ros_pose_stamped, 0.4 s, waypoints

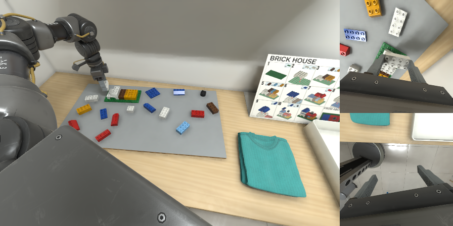R 312 -409 284, 0 0 -100, 61 -79 0, 110. L 451 662 88, 0 0 -100, 68 73 0, 62. Base. Head 32 51. Camera 115 40 606, 53 33 -78, 53 -85 0
right_pose: {position: {x: 0.3124, y: -0.4092, z: 0.2839}, orientation: {x: 0.947, y: 0.322, z: -0.001, w: 0.000}}
right_gripper: {position: 0.1097}
left_pose: {position: {x: 0.4511, y: 0.6623, z: 0.0881}, orientation: {x: -0.366, y: -0.931, z: -0.001, w: 0.002}}
left_gripper: {position: 0.0624}
base: {forward: 0.0000, left: 0.0000, turn_left: 0.000}
head: {pan: 0.558, tilt: 0.891}

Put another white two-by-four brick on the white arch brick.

right_pose: {position: {x: 0.3125, y: -0.4093, z: 0.2838}, orientation: {x: 0.947, y: 0.322, z: -0.001, w: 0.000}}
left_pose: {position: {x: 0.4536, y: 0.6420, z: 0.0832}, orientation: {x: -0.492, y: -0.871, z: -0.001, w: -0.001}}
left_gripper: {position: 0.0526}
